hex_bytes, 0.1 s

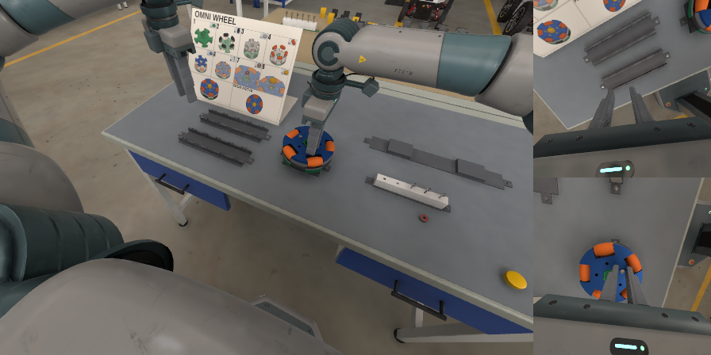R 127 432 431, 0 100 0, -48 0 -88, 17. L -217 341 544, 0 100 0, 71 0 -70, 35. Base. Camera 525, 0 80 60, 100 0 0

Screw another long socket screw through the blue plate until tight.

8008047FE80380055DDD6800800800800800800BAD800800800
